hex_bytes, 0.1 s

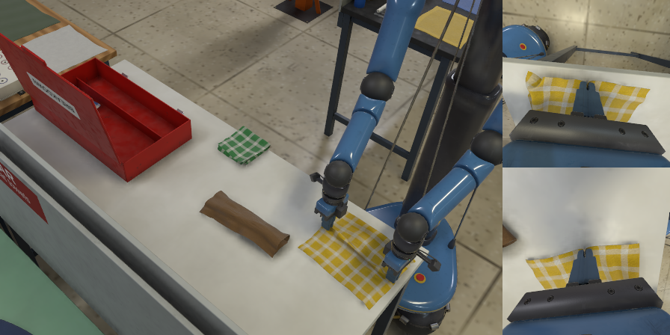R 266 1285 998, -1 100 -1, 72 1 69, 2. L 434 1286 817, -1 100 -1, -72 -1 -69, 3. Base. Camera 1305, 2 72 69, 100 -3 0

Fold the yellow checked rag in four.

803806770827807819FFF7F98127727DA7FC818FFF800800800
